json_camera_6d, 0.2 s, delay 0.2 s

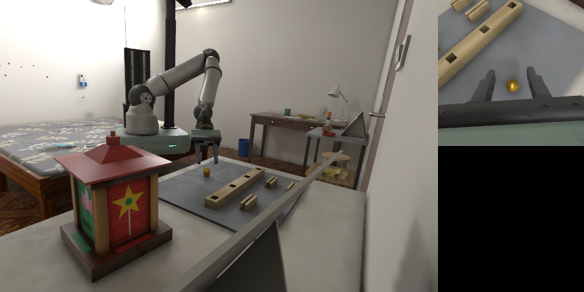R -40 50 807, 11 83 -55, -98 -1 -21, 50. Base. Camera 320, 7 -97 -25
{"arm": {"position": [-0.040, 0.050, 0.807], "rotation": [0.185, -0.559, -0.809, -0.977, -0.013, -0.214], "gripper": 0.050}, "base": [0.000, 0.000, 0.000]}

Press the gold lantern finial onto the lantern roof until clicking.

{"arm": {"position": [-0.042, 0.082, 0.815], "rotation": [0.186, -0.559, -0.808, -0.977, -0.014, -0.214], "gripper": 0.050}, "base": [0.000, 0.000, 0.000]}
